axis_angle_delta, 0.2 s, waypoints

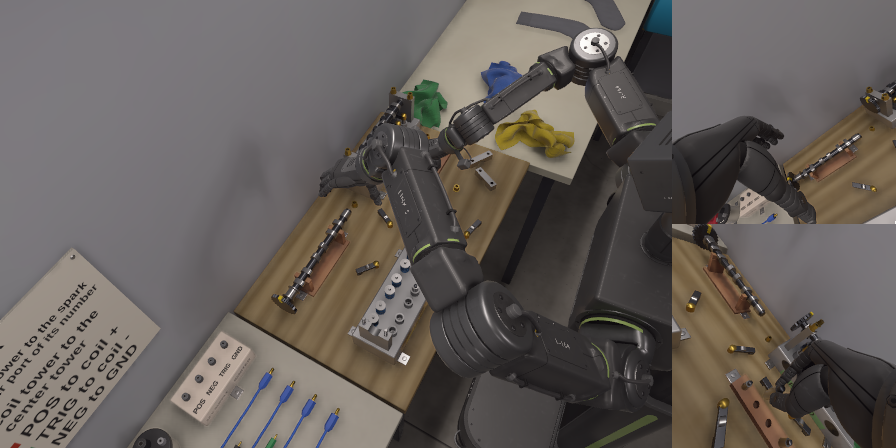R 522 -199 125, 0 0 -100, 97 23 0, 2, tips 12 27 104, 13 46 105, 6 37 55, -8 34 49, -18 33 44. L 565 86 374, 0 0 -100, -100 0 0, 81, tips 13 10 103, 18 -89 104, 3 -90 105, -11 -90 102, -24 -88 86. Base. Camera 275 560 1108, 33 -45 -83, -88 -46 -10

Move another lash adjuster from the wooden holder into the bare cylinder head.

right position: -1.2 4.8 4.7; rotation: 0.11 0.01 -0.99 2.5; gripper: 0.0; thumb: 0.1 1.3 -0.4; index: 0.2 -1.4 -0.6; middle: 0.0 0.1 -0.2; ring: -0.1 0.1 -0.1; little: 0.0 -0.1 0.1
left position: 0.0 0.0 0.0; rotation: -0.54 -0.84 -0.08 0.1
base: 0.0 0.0 0.0
